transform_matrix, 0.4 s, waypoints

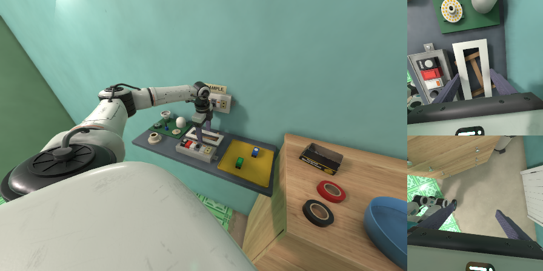R 307 -523 1064, 0 0 -100, 0 -100 0, 128. L 475 534 888, 11 6 -99, 89 44 13, 87. Base. Head 53 38. Camera 122 69 1343, 47 63 -62, 80 -60 0
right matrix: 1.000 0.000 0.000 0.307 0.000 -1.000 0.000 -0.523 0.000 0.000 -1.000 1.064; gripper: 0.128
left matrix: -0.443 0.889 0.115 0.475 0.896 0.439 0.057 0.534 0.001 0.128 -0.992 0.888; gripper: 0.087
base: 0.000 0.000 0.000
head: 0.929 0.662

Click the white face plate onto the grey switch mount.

left matrix: -0.451 0.884 0.122 0.460 0.892 0.447 0.060 0.525 -0.002 0.136 -0.991 0.935; gripper: 0.077
head: 0.927 0.663
